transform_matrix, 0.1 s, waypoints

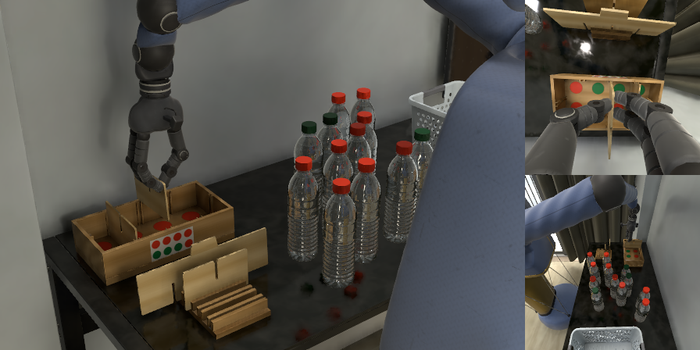R 793 87 930, -3 8 -100, 15 99 7, 0, tips 0 -11 176, 15 9 177, -15 9 178. Camera -353 852 1643, 65 -60 -46, -68 -73 -2
matrix: -0.989 0.146 -0.034 0.793 0.143 0.987 0.077 0.087 0.045 0.071 -0.996 0.930; gripper: 0.000; thumb: 0.000 -0.011 0.176; index: 0.015 0.009 0.177; middle: -0.015 0.009 0.178

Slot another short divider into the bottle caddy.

matrix: -0.990 0.144 -0.007 0.793 0.143 0.987 0.077 0.084 0.018 0.075 -0.997 0.917; thumb: 0.000 0.017 0.160; index: 0.015 -0.013 0.166; middle: -0.015 -0.013 0.167
